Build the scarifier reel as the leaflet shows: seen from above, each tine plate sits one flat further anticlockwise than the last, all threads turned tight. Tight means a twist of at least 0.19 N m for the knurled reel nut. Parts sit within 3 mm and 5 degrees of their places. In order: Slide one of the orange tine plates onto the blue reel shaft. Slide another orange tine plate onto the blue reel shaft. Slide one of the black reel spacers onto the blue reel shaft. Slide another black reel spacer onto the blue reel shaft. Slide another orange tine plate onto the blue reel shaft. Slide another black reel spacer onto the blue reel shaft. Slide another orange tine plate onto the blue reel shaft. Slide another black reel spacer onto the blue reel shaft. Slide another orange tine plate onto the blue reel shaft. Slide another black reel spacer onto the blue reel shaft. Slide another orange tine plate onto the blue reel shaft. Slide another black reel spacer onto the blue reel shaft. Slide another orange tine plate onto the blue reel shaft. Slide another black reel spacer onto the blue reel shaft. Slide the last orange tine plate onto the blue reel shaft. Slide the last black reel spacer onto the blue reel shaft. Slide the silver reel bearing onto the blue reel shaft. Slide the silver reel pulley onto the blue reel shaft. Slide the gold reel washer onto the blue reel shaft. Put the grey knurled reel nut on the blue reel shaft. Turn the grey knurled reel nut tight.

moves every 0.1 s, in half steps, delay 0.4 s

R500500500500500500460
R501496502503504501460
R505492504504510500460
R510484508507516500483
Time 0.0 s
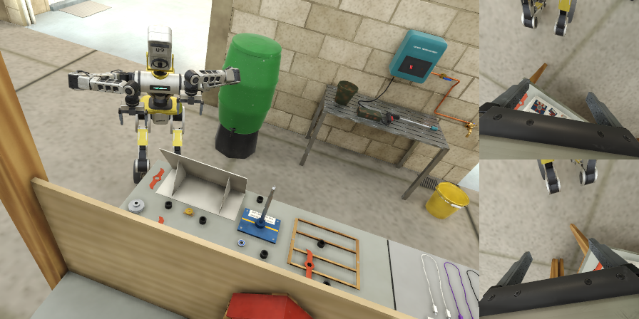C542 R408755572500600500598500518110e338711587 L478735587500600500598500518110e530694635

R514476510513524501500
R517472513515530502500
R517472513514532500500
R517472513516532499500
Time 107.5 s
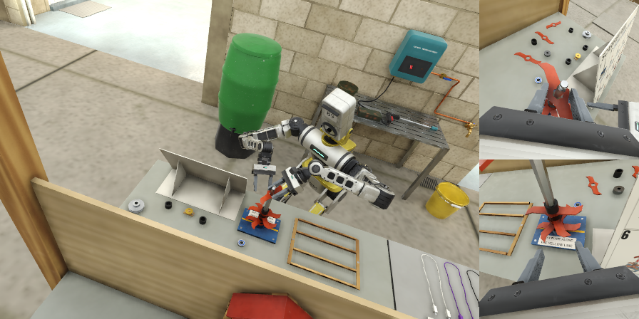C542 R581764488505568427400500493060e564766587 L582735459429568483476500597041e689704445

L503560501
L501540502
L500524500
L500510500
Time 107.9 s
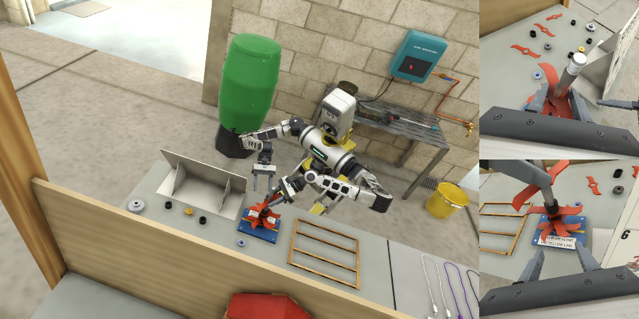C542 R581764488505568427400500494060e564766587 L582749458429568483476500597041e688709443

hold
hold
L500500500500500500519
hold
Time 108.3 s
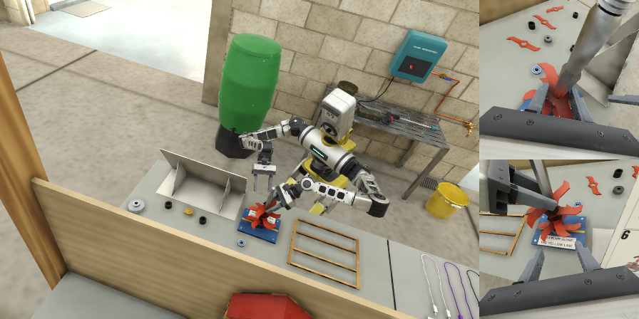C542 R581764488505568427400500494060e564766587 L582759458429568483476500597041e688713442

hold
hold
hold
hold
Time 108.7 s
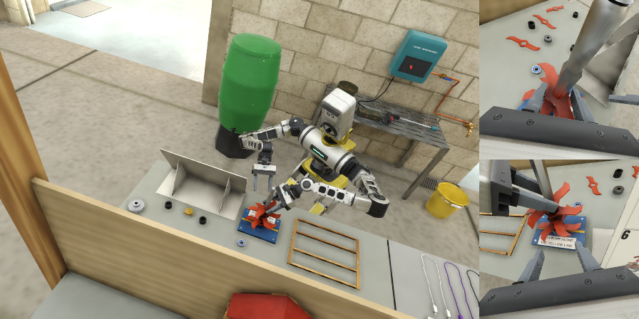C542 R581764488505568427400500493060e564766587 L582759459429568483476500597060e688713442

R489490509503506501500 L518494505
R477480519506514501500 L538486512e534488498
R464466532509524499500 L555466524e549478500
R451456543512530500500 L561448537500502500500e550474504
R447450547513534499500 L544430551500504500500
R445450548515534498500 L521418560
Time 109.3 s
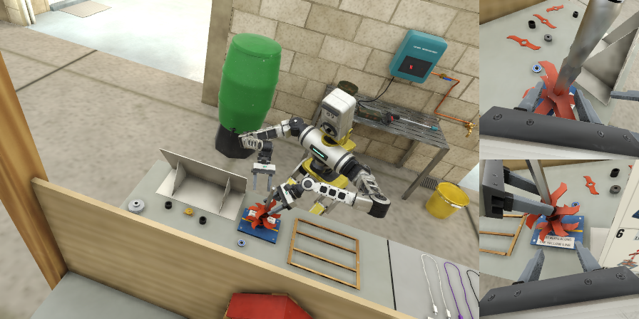C542 R580763489502569428400500497060e564765587 L585758459429568483476500597060e689713441

R443450548514534496500 L505414565499504498500
R443450548512534497500e486444511 L500412564500506500500e483448530
R444452550514534496500e485426528 L496412561502506499500
R445452548513534494500e489416531 L490412563500506500500
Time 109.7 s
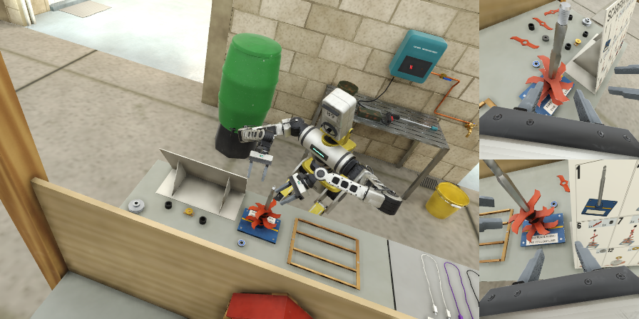C542 R569753499487575435402500520060e561757588 L595746468428568484478500598060e698708442

R448452545510534494500 L478416563500506500500
R453458541510530494500 L465422560500506500500
R464470532508522495500e502436529 L441436553500506500500
R477480519505514497500e503438536 L421454543500508500500
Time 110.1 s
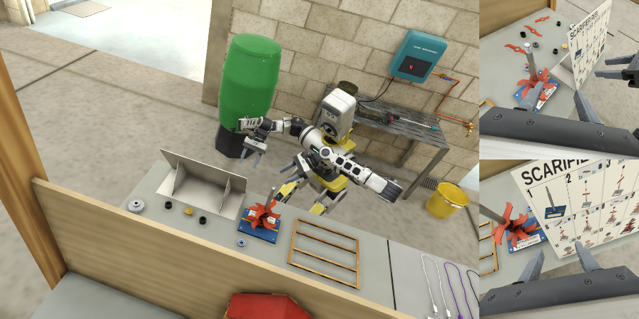C542 R557742509474582449411500545060e558744592 L595726482428568487482500598060e695697448

R486488511e503472519 L406478526500508500500
R497498502500502500500 L395500509501508502500
L395516498501506502500
R500500500 L397528489499506503500
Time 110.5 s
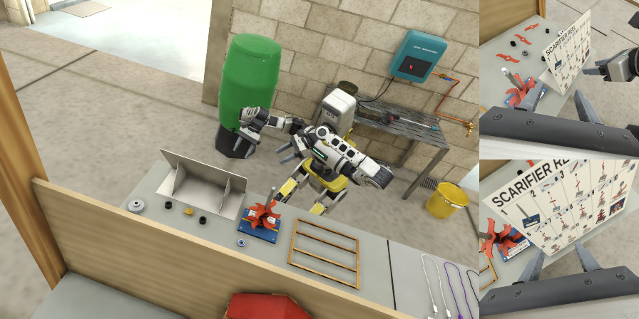C542 R548734518469586460421500562060e557730597 L585710495428569490486500599060e684687458

L398536484499506503500
L400538480
L410536481498504501500
L421532483498504501500
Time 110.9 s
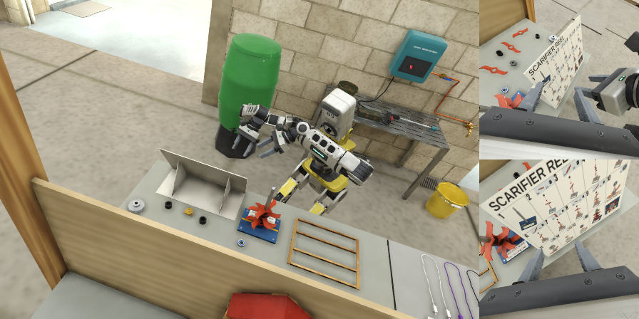C542 R547733519468586461423500563060e558727599 L563711498428569494492500600060e666689466

L442522487
L464514492499502503500
L482506495
hold
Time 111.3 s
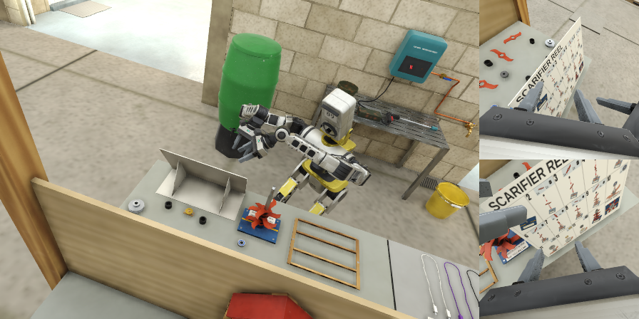C542 R547733519468586461423500563060e558727599 L542719494428569497496500600060e650698474

hold
hold
hold
hold
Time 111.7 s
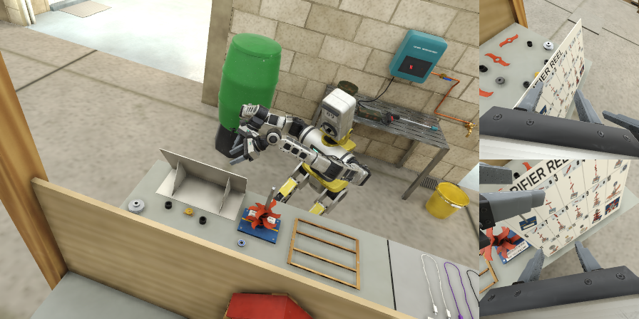C542 R547733519468586461423500563060e558727599 L535721493427568498497500600060e643703480

R500496500 L500496500
R500484500e500484500 L500484500e501480502
R500470500e500468500 L500470500e501464502
R500456500e501458497 L500456500e499458503
R500452500e500456496 L500452500e498460504
R500454500e501456497 L500454500e498460504
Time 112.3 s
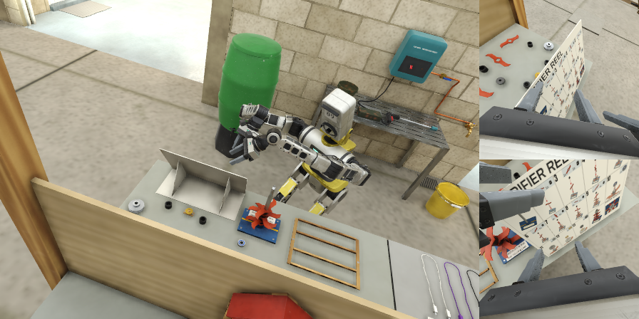C542 R547732519468586461423500563060e558727599 L535721493427568498497500600060e643703480

R502460499e501460497 L500460500e499462503
R500466500e500464500 L500466500e500464500
R500468500e500466500 L500468500e499464498
R500464500e500464500 L500464500e499464498
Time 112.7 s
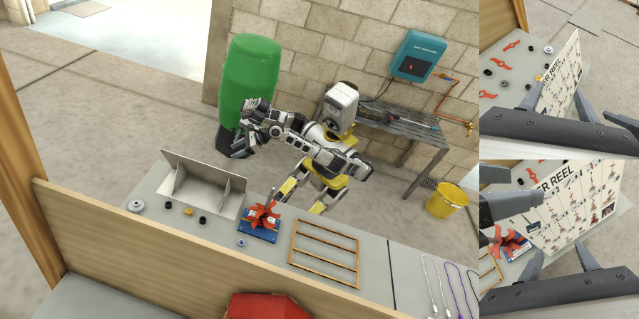C542 R547722519468586461423500563060e558718598 L535711493427568497497500600060e643695480

R500462500e499462498 L500462500e500462500
R500466500e500464500 L500466500e499462498
R500478500e499470503 L500478500e500466493
hold
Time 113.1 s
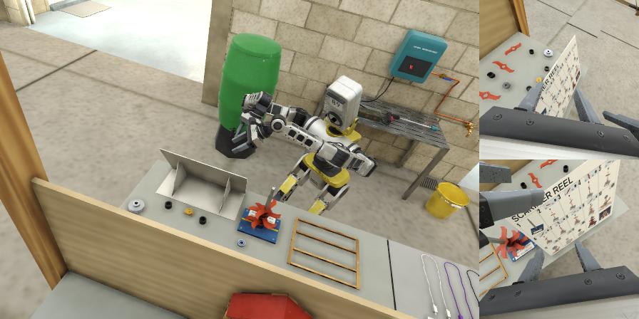C542 R547714519468586461423500563060e558710598 L535703493427568497497500600060e643686480

hold
hold
R500496500 L500496500
hold
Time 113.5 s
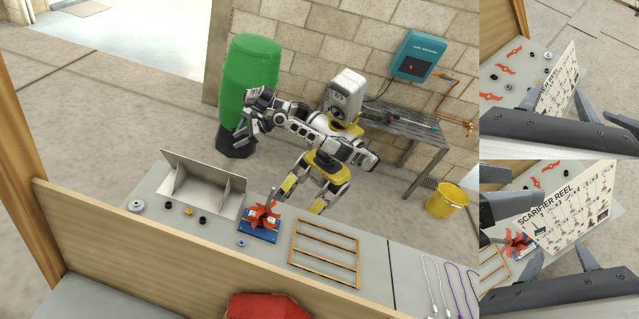C542 R547708519468586461423500563060e558702599 L535696493427568497497500600060e643678480

B500500499
B501500494
B503500486
B505500477
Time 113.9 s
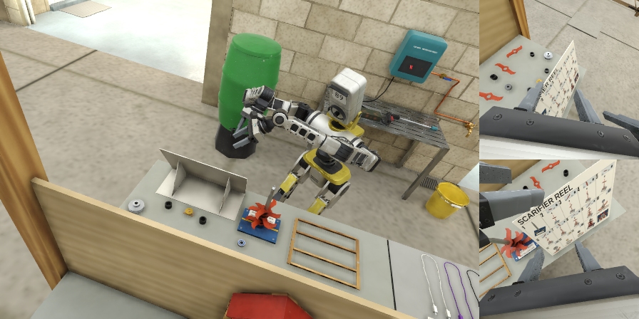C542 R547708519468586461423500563060e558702599 L535696493427568497497500600060e644678479

R498500501 L498500501 B506500468
R499500503 L499500503 B508500459
B509499452
B510499445
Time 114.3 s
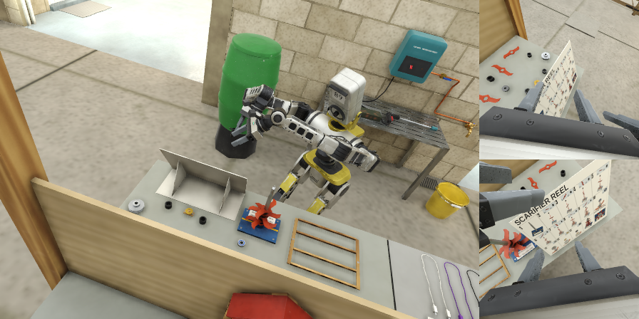C542 R545708522467586462424500566060e558702601 L533696496427568500500500600060e641678480

L498500501 B512499439
B513500433
R498500501 B514499429
L501500502 B514499425
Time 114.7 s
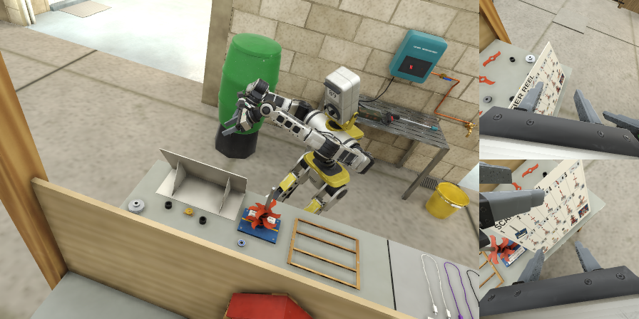C542 R538708538462586467434500575060e561702613 L522696514427568509513500599060e629678483

L499500503 B514499422
B515499421
B516499420
B515499420
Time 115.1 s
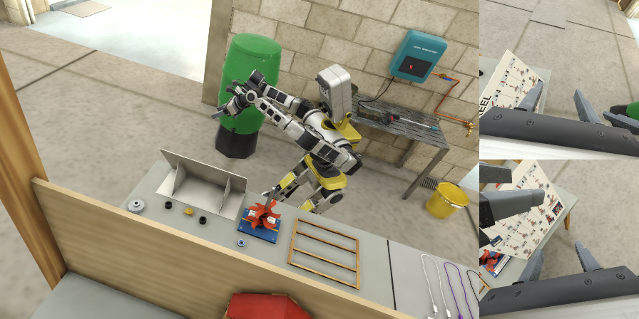C542 R531708564456586475451500587060e569702633 L511696545431568524534500594060e609678491

B515499422
B514499425
R500500500 B514499428
B513499432
